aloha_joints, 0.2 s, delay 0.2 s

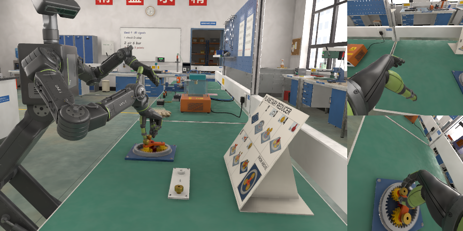R joints 40 47 -48 117 59 -68 4, 433 -132 67, 0 0 -100, 64 77 -1, 31, tips 15 24 125, 24 70 126, 6 69 125, -10 40 64, -21 39 58. L joints 22 69 0 127 74 -73 62, 438 272 254, 12 -53 -84, -98 -22 -1, 96, tips 15 12 123, 21 -106 124, 4 -106 125, -13 -107 122, -28 -104 102. Torso joints 404. Base. Camera 399 -1332 399, 11 97 -20, 99 -11 2
[0.384, 1.204, -0.001, 2.216, 1.292, -1.278, 1.090, 1.00, 0.015, 0.012, 0.123, 0.021, -0.106, 0.124, 0.004, -0.106, 0.125, -0.013, -0.107, 0.122, -0.028, -0.104, 0.102, 0.701, 0.824, -0.834, 2.049, 1.036, -1.190, 0.077, 0.32, 0.015, 0.024, 0.125, 0.024, 0.070, 0.126, 0.006, 0.069, 0.125, -0.010, 0.040, 0.064, -0.021, 0.039, 0.058, 0.404, 0.000, 0.000, 0.000]

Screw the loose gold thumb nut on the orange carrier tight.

[0.383, 1.204, 0.000, 2.216, 1.293, -1.278, 1.090, 1.00, 0.015, 0.012, 0.123, 0.021, -0.106, 0.124, 0.004, -0.106, 0.125, -0.013, -0.107, 0.122, -0.028, -0.104, 0.102, 0.878, 0.720, -0.904, 1.692, 1.614, -1.395, -0.957, 0.25, 0.015, 0.030, 0.125, 0.024, 0.064, 0.126, 0.006, 0.064, 0.125, -0.010, 0.040, 0.066, -0.021, 0.039, 0.059, 0.404, 0.000, 0.000, 0.000]
